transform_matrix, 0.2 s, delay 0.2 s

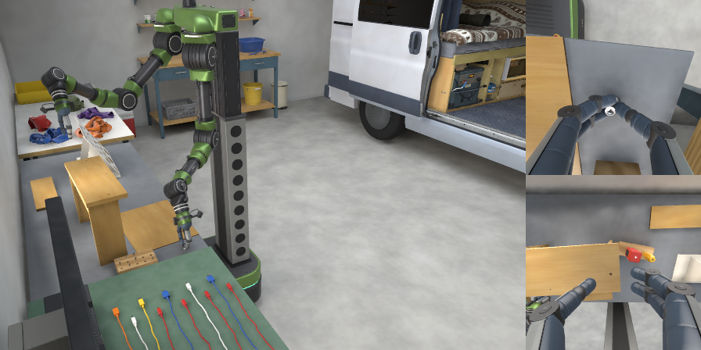R 645 60 434, 0 0 -100, 10 -100 0, 48, tips 0 -33 146, 12 32 147, -12 32 147. L 310 515 29, 0 0 -100, -1 100 0, 3, tips 0 10 145, 12 -5 145, -12 -14 147. Base. Camera 726 1966 1045, -43 -79 -43, -88 48 -1
right matrix: 0.995 0.100 0.003 0.645 0.100 -0.995 0.002 0.060 0.003 -0.002 -1.000 0.434; gripper: 0.048; thumb: 0.000 -0.033 0.146; index: 0.012 0.032 0.147; middle: -0.012 0.032 0.147
left matrix: -1.000 -0.008 -0.001 0.310 -0.008 1.000 -0.001 0.515 0.001 -0.001 -1.000 0.029; gripper: 0.003; thumb: 0.000 0.010 0.145; index: 0.012 -0.005 0.145; middle: -0.012 -0.014 0.147
base: 0.000 0.000 0.000

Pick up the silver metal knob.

right matrix: 0.997 -0.025 -0.075 0.611 -0.012 -0.985 0.173 0.044 -0.078 -0.172 -0.982 0.408; thumb: 0.000 -0.034 0.146
left matrix: -1.000 -0.008 -0.007 0.310 -0.008 1.000 -0.010 0.512 0.007 -0.010 -1.000 0.054; gripper: 0.000; thumb: 0.000 0.002 0.142; index: 0.012 -0.003 0.145; middle: -0.012 -0.004 0.143
